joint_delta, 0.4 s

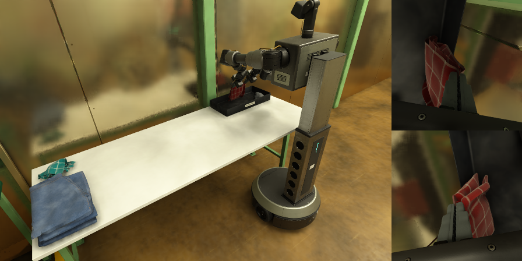R joints 27 -1 -29 86 16 -72 -78, 673 -97 166, 66 5 -75, -75 -2 -66, 2. L joints 84 8 -118 81 -38 -38 64, 669 45 164, 66 -12 -74, 75 2 66, 2. Torso joints 877. Base. Camera -869 1293 964, 74 -40 -54, -51 -86 -7

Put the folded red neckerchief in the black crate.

R465513484545510443505498 L487503507541454504547498 B500500500
